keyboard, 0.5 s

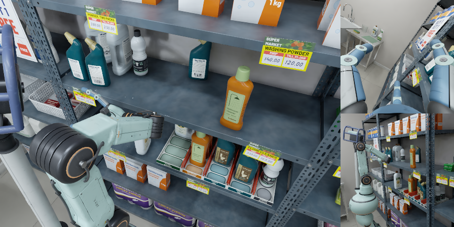R -304 594 626, -97 0 24, 24 0 97, 139, tips 0 -67 147, 72 42 146, -72 41 146. Base. Camera 1071, 0 69 72, 100 0 0

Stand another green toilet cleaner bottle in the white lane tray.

B 3 -10 0.0
